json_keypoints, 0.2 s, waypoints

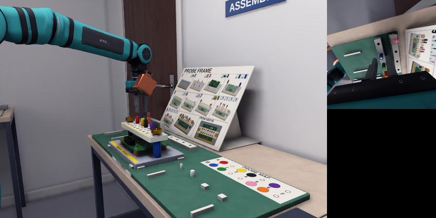R 637 202 102, 0 0 -100, 100 -7 0, 23. Camera 178 -729 265, 51 84 -16, 85 -52 -3
{"arm": {"points": [637.5, 202.3, 221.5, 615.8, 203.5, 101.5, 659.2, 200.6, 101.5]}}

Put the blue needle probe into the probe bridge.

{"arm": {"points": [636.4, 201.7, 208.2, 614.9, 202.7, 88.2, 658.3, 199.8, 88.3]}}
